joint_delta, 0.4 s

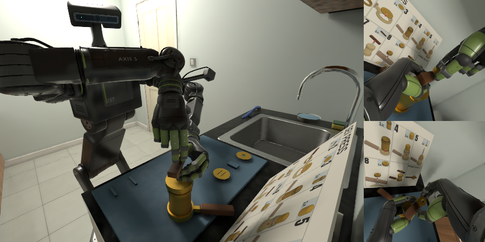R joints 107 31 -100 93 70 -104 111, 548 -197 202, -1 -1 -100, 57 -82 0, 38, tips 15 20 124, 24 73 125, 7 73 125, -10 40 65, -22 40 58. L joints 75 11 -100 77 -46 -15 -149, 554 -202 142, -8 -99 -15, -100 8 -1, 5, tips 15 -35 124, 23 -54 124, 6 -55 125, -11 -43 56, -22 -41 51. Torso joints 475. Base. Camera 743 -488 420, -49 79 -37, 85 52 -3

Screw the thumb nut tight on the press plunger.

R491620526607454694195500t499499500i500500500m500501500r500500500l500499501 L498500501501500498501495t501480493i499506497m500509495r500500499l501500500 B500500500
